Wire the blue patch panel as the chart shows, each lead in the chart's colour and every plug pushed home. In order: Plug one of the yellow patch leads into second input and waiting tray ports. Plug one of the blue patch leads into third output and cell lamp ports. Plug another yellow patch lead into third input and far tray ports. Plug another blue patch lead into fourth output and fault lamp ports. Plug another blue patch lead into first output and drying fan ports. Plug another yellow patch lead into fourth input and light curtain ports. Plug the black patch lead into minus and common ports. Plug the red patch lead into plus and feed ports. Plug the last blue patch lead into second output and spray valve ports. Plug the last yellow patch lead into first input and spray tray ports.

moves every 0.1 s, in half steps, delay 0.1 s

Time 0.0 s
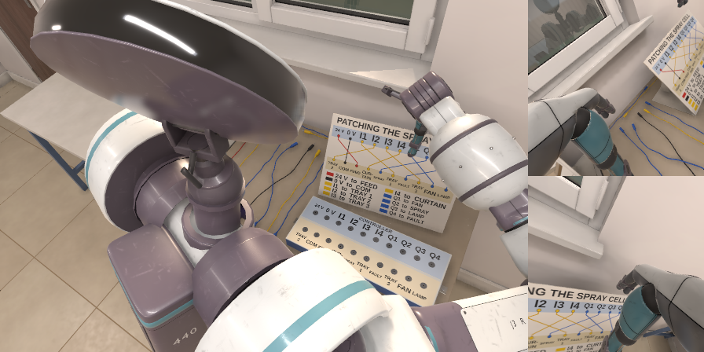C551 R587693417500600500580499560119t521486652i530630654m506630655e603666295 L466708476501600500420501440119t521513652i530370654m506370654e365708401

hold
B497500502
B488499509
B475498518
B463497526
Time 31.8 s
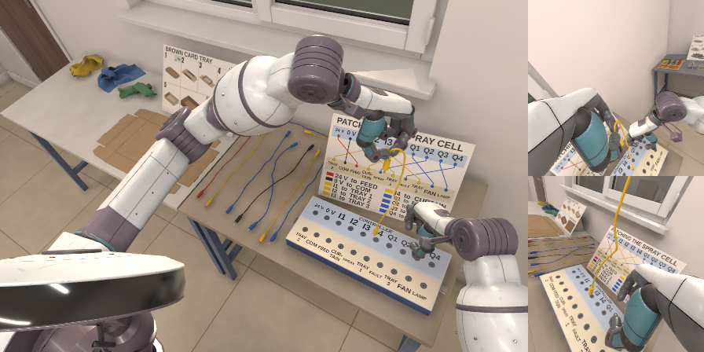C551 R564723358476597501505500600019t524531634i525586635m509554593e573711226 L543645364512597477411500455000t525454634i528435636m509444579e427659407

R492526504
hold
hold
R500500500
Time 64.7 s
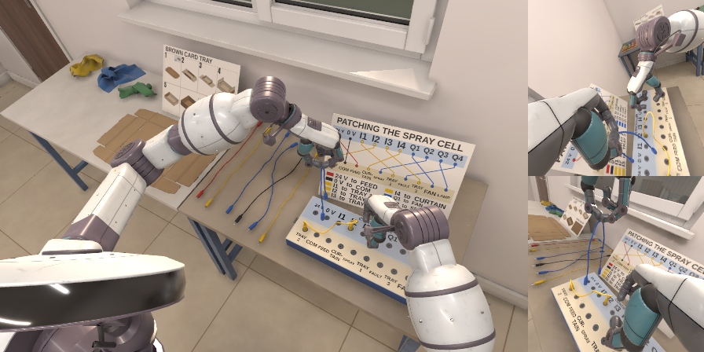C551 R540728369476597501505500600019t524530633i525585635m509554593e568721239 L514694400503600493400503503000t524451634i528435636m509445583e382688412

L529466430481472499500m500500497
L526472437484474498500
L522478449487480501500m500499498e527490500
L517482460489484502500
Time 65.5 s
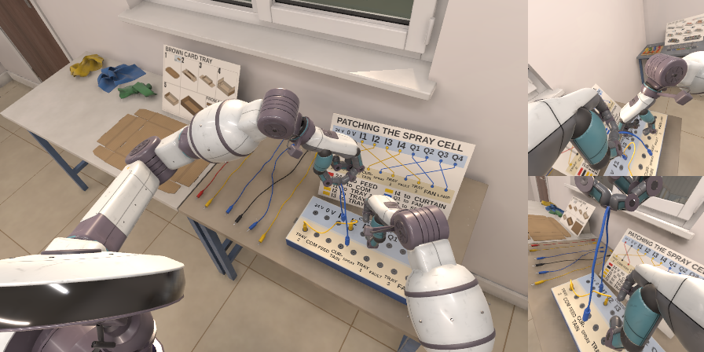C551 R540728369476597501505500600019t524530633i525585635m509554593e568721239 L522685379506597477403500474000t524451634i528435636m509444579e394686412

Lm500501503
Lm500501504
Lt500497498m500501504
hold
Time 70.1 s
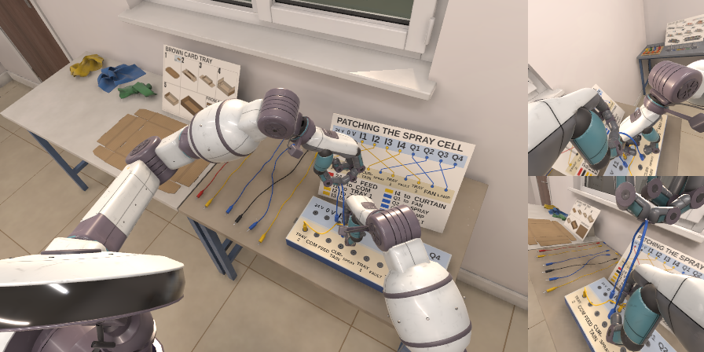C551 R525728371474597501506500600009t524536633i526578636m509554593e565725244 L522685379506597477403500475000t524451634i528435636m509446585e394686412

Rt500503500i500495500
Rt500503500i500495500
Rt500504500i501495500
Rt500504500i501495500
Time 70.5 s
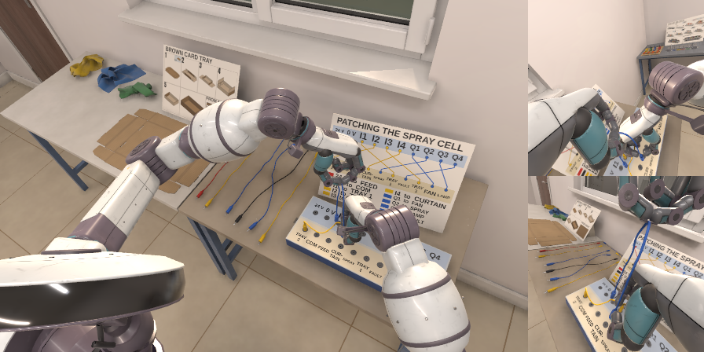C551 R525728371474597501506500600003t524539634i527571636m509554593e565725244 L522685379506597477403500475000t524451634i528435636m509446585e394686412

Rt500504500i501495500
Rt500505500i500495500
Rt500505500i500495499
Rt500505500i501495499
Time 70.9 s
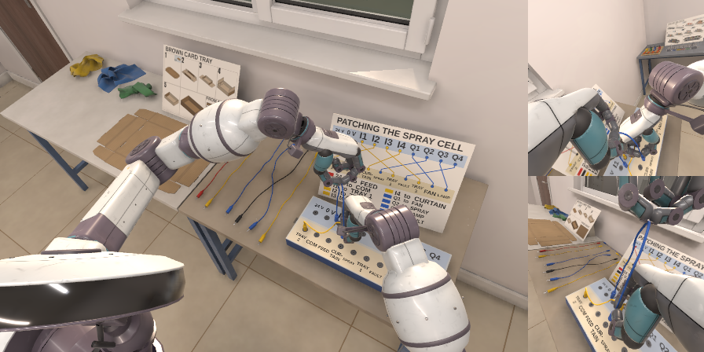C551 R525728371474597501506500600000t524545634i528565636m509554593e565725244 L522685379506597477403500475000t524451634i528435636m509446585e394686412

Rt500505499
Rt500502498i500498498
Rt500505497i500495497m500500498
R500498500t501506496i501494496m500499496 L497500500
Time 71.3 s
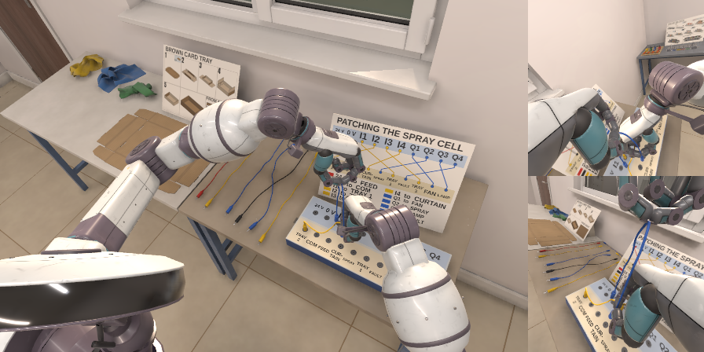C551 R525728371474597501506500600000t524545634i528565636m509554592e565725244 L522685379506597477403500475000t524451634i528435636m509446585e394686412

R505492496 L493498502
R514482491m500500496 L487492508
R526464484m500500496 L476486512
R534448480m500500496 L465482517
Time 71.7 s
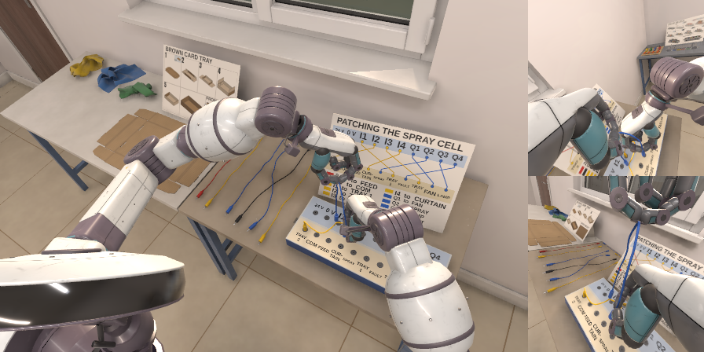C551 R527725369474597501506500600000t524545634i528565636m509554588e566724243 L520684380507597477403501475000t524451634i528435636m509446585e393686412

R535432479m500500496 L457476521499498502500
R532418484 L455470524
R524410495m500500496 L462462522500494500500
R515404503 L471456516500490500500
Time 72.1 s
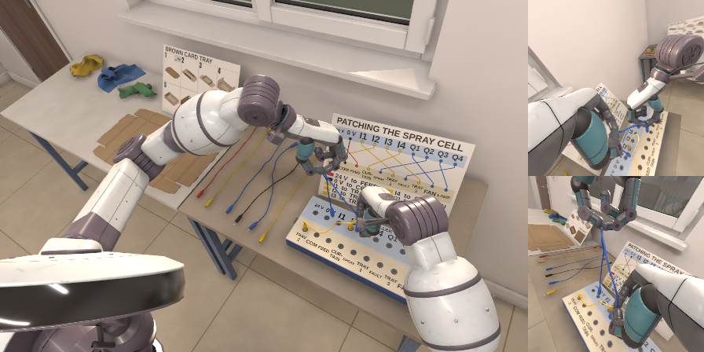C551 R534707365474597502506500600000t524545634i528565636m509554582e572715244 L510677385507597477404501472000t524451634i528435636m509446585e384682414

R508402506 L484446508499486502500
R507400508m500501498 L494442501499482502500
R507400508 L500444497500482500500
R507398508 L502452497500484500500
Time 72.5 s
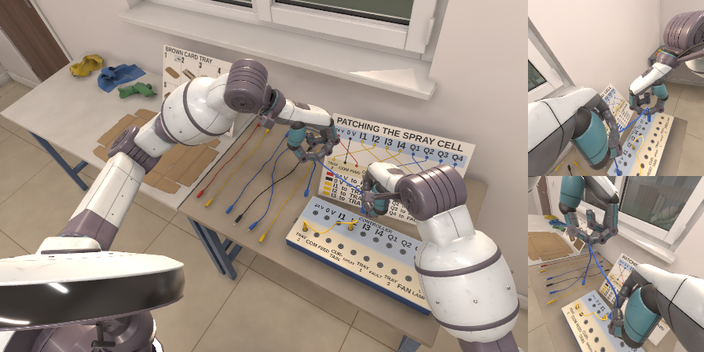C551 R536688367474597502506500600000t524545634i528565636m509555580e575707252 L508667386509597477407500462000t524451634i528435636m509446585e384677415

R503398510 L501464498500488500500
R499400509 L500476500500492500500e505476504
R495402511 L500490500
R489402512e513428549
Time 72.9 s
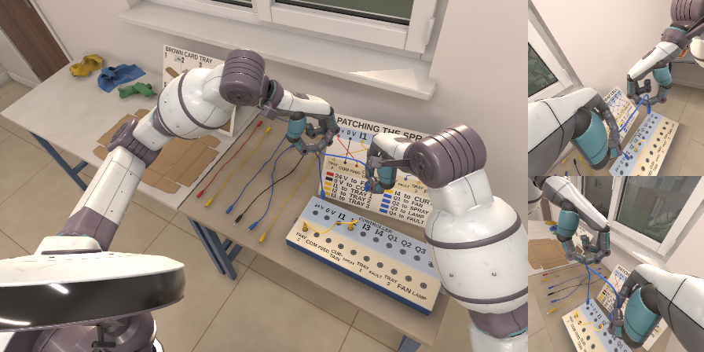C551 R536664369474596502506500600000t524545634i528565636m509555579e579693267 L509660386511597478411500455000t524451634i528435636m509446585e387671416

R487412511e516420532
R487426508e510434527
R491446506e502460524
R494468505
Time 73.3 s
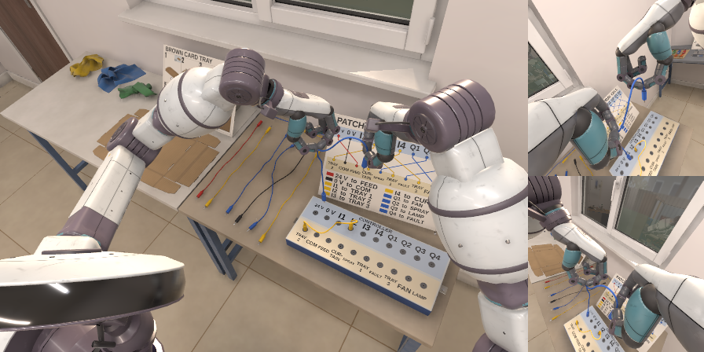C551 R534649370474597501506500600000t524545634i528565636m509555579e581681273 L509660386511597478411500455000t524451634i528435636m509446585e387671416

R498486503
R499496502
hold
hold
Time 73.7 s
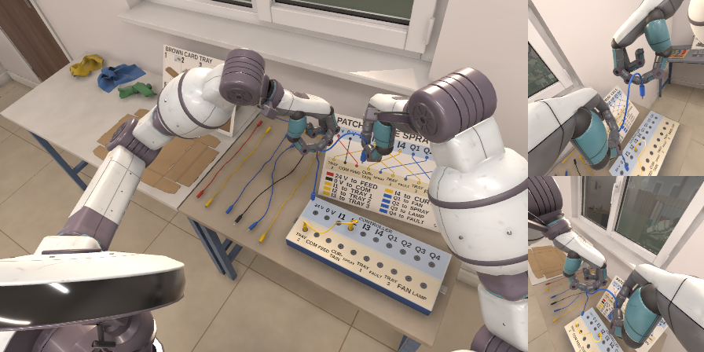C551 R533646371474597501506500600000t524545634i528565636m509555579e580678275 L509660386511597478411500455000t524451634i528435636m509446585e387671416

hold
hold
hold
hold
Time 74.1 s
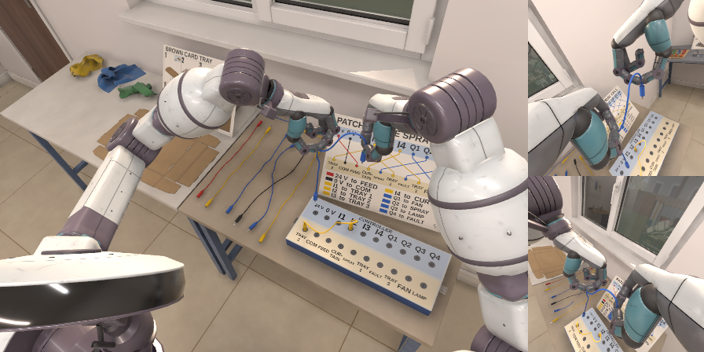C551 R533646371474597501506500600000t524545634i528565636m509555579e581678275 L509660386511597478411500455000t524451634i528435636m509446585e387671416

Lt500499499i500501499
Lt500507500i499492500m500500503
Lt500516500i498483500m500500506
Lt500518501i497481500m500500507
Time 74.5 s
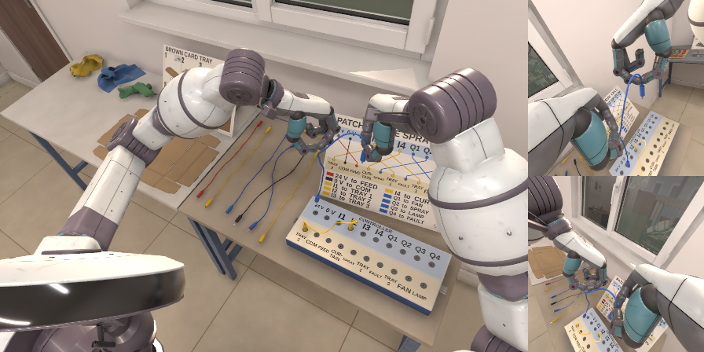C551 R533646371474597501506500600000t524545634i528565636m509555579e580678275 L509660386511597478411500455001t524457634i527427635m509446589e387671416

hold
Lt500505499
hold
hold
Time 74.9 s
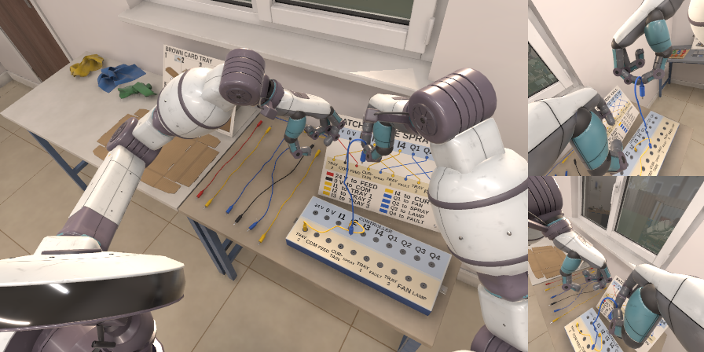C551 R533646371474597501506500600000t524545634i528565636m509555579e581678275 L509660386511597478411500455018t524469634i525414635m509446593e387671416

hold
L500502500
L500504500
L500506500
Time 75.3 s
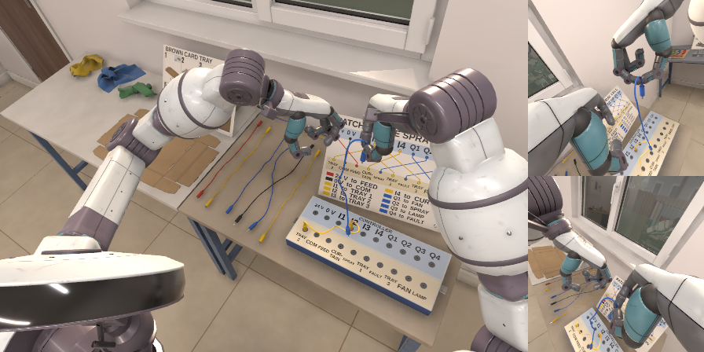C551 R533646371474597501506500600000t524545634i528565636m509555579e581678275 L509660386511597478411500455018t524469633i525414635m509446593e387671416

L502516501
L505530504
L508548506
L511568508
